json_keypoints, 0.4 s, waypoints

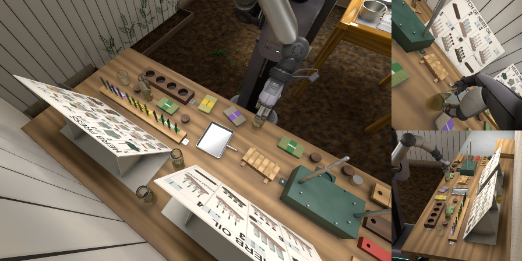R 418 105 125, 0 0 -100, 100 0 0, 32, tips 13 17 104, 21 61 105, 5 62 105, -9 34 50. Base. Camera 849 127 652, -40 -28 -87, -58 82 0
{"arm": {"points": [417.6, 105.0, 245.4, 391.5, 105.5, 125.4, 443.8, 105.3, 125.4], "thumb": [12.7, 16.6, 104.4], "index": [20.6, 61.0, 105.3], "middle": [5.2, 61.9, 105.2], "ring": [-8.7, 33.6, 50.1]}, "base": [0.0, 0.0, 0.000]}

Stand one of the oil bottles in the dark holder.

{"arm": {"points": [424.0, 11.8, 269.8, 405.3, 12.1, 149.8, 442.9, 12.1, 149.8], "thumb": [15.0, 43.9, 96.1], "index": [18.8, 47.5, 102.1], "middle": [5.2, 48.0, 101.0], "ring": [-8.7, 35.4, 46.9]}, "base": [0.2, 0.6, 0.000]}
